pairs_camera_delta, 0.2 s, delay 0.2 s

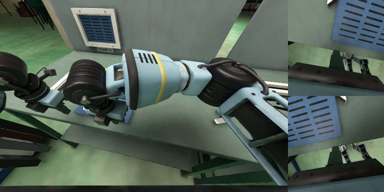R -107 94 364, 2 57 82, 98 15 -14, 0. L -322 62 396, 3 58 82, 98 15 -14, 0. Base. Head 0 47. Camera 404, 0 -68 -73

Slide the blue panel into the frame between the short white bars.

R: position x=+0 y=+8 z=+9 | L: position x=+0 y=+8 z=+9
